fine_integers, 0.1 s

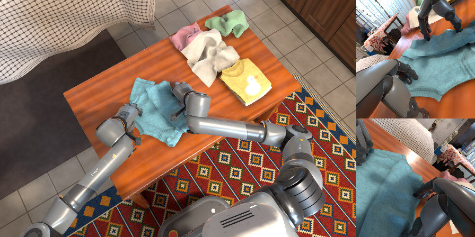R 555 -162 777, 1 0 -100, 99 -11 1, 90, tips 18 -7 122, 28 94 126, 6 105 125, -18 105 121. L 569 36 777, 1 -1 -100, -71 70 -2, 70, tips 17 -4 124, 27 -90 125, 6 -91 125, -16 -90 121. Base. Camera 143 74 1834, 32 -17 -93, -50 -87 -1
55450,-16218,77742,23340,20930,109,9043,1778,-732,12209,2785,9399,12607,560,10523,12457,-1784,10545,12133,56891,3610,77682,-12167,28931,-255,6967,1667,-397,12386,2747,-8966,12485,560,-9062,12455,-1642,-8960,12090,0,0,0

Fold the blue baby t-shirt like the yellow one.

55375,-16298,77259,23374,20948,-54,8754,1794,-608,12284,2702,8966,12672,560,10547,12429,-1766,10542,12138,56888,5146,77431,-12225,28950,-164,6919,1676,-365,12384,2734,-8927,12486,560,-8951,12468,-1632,-8956,12089,0,-1,2
